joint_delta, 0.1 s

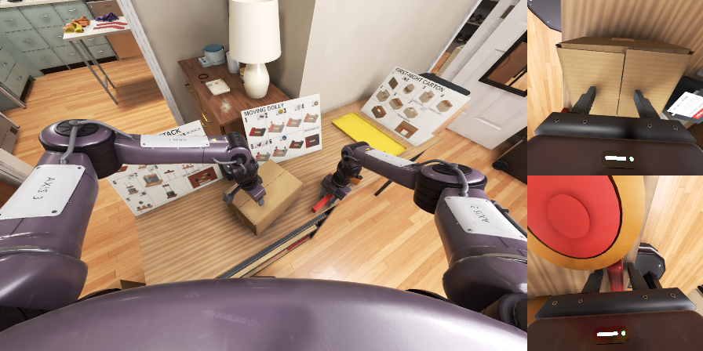R joints 67 33 -103 47 -64 15 -24, 516 -291 17, -16 19 -97, -77 -64 0, 45. L joints 84 23 -108 95 -62 -11 113, 466 36 138, 11 -12 -99, 73 68 0, 70. Torso joints 798. Base. Head 0 54. Camera 129 -1 750, 58 0 -81, 0 -100 0

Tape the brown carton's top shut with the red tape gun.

R500499499497499501499460 L497499496494503498495499 E499500
